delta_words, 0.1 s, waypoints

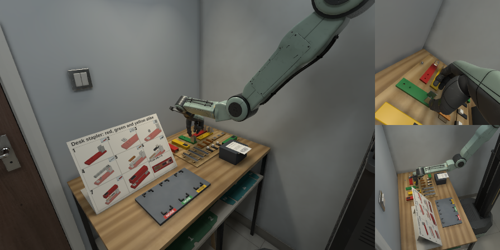R 24 519 1055, -5 100 7, 64 -2 76, 38, tips 19 27 149, 31 84 150, 9 85 150, -13 48 80. Base. Camera 1383, -1 41 91, 100 2 0

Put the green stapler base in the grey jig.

R right 2 down 6 tipaway 0 open 1t500500500i500500500m500500500r500500500 B500500500
